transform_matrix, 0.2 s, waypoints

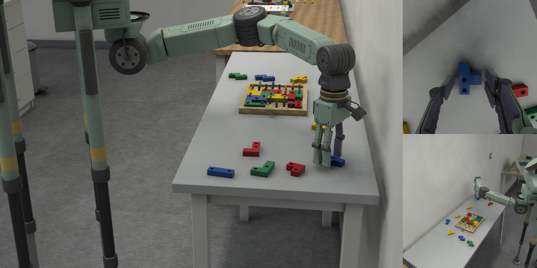R 658 -455 27, 0 0 -100, -85 -53 0, 57. Base. Camera 44 -1704 662, 21 90 -39, 97 -23 -2
matrix: 0.527 -0.850 0.004 0.658 -0.850 -0.527 -0.004 -0.455 0.006 -0.001 -1.000 0.027; gripper: 0.057
base: 0.000 0.000 0.000

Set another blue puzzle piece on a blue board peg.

matrix: 0.534 -0.845 0.004 0.658 -0.845 -0.534 -0.004 -0.455 0.006 -0.001 -1.000 0.027; gripper: 0.036
